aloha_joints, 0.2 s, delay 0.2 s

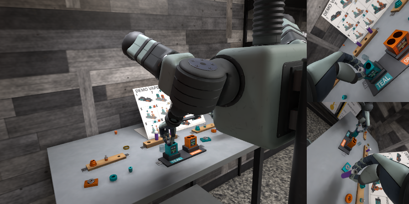R joints 141 42 -2 118 -7 -20 -98, 415 -239 117, 0 0 -100, 33 94 0, 12, tips 13 27 105, 20 51 105, 5 51 105, -8 36 48. L joints 113 5 51 132 68 37 36, 401 72 85, 2 -1 -100, -100 -1 -2, 12, tips 13 -27 104, 21 -51 105, 5 -52 105, -8 -36 47. Torso joints 807. Base. Camera -240 497 451, 85 -48 -24, -50 -86 -7
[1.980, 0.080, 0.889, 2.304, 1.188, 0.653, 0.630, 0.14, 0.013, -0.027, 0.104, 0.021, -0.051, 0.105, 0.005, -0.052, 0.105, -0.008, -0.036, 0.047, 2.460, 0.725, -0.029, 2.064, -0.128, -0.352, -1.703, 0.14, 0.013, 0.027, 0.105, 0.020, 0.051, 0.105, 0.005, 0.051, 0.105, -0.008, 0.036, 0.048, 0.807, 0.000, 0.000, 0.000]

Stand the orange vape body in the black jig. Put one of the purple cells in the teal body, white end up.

[1.985, 0.086, 0.890, 2.309, 1.187, 0.652, 0.629, 0.19, 0.013, -0.025, 0.104, 0.021, -0.052, 0.105, 0.006, -0.054, 0.105, -0.008, -0.036, 0.047, 2.512, 0.617, 0.128, 2.324, -0.020, 0.150, -1.161, 0.00, 0.014, 0.035, 0.102, 0.019, 0.047, 0.104, 0.005, 0.047, 0.104, -0.008, 0.036, 0.048, 0.807, 0.000, 0.000, 0.000]
